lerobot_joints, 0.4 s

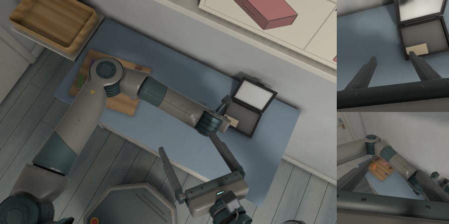R joints 74 20 -32 139 -107 89 49, 467 39 411, 39 81 -45, 85 -50 -17, 128. L joints 84 21 -93 100 -123 84 89, 689 50 60, 43 5 -90, 12 -99 0, 88. Torso joints 654. Base. Camera 368 23 1045, 20 17 -97, 64 -77 0
{"right_j1.pos": 73.7, "right_j2.pos": 20.5, "right_j3.pos": -32.3, "right_j4.pos": 139.2, "right_j5.pos": -107.1, "right_j6.pos": 89.5, "right_j7.pos": 49.4, "right_grip.pos": 100, "left_j1.pos": 84.0, "left_j2.pos": 20.8, "left_j3.pos": -93.2, "left_j4.pos": 99.9, "left_j5.pos": -122.7, "left_j6.pos": 84.4, "left_j7.pos": 88.7, "left_grip.pos": 69, "t1.pos": 654.1, "forward.pos": 0.0, "left.pos": 0.0, "turn_left.pos": 0.0}

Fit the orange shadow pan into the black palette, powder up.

{"right_j1.pos": 73.6, "right_j2.pos": 20.5, "right_j3.pos": -32.4, "right_j4.pos": 139.2, "right_j5.pos": -107.2, "right_j6.pos": 89.5, "right_j7.pos": 49.4, "right_grip.pos": 100, "left_j1.pos": 84.7, "left_j2.pos": 37.9, "left_j3.pos": -94.7, "left_j4.pos": 116.1, "left_j5.pos": -122.8, "left_j6.pos": 79.6, "left_j7.pos": 80.4, "left_grip.pos": 69, "t1.pos": 655.0, "forward.pos": 0.0, "left.pos": 0.0, "turn_left.pos": 0.0}
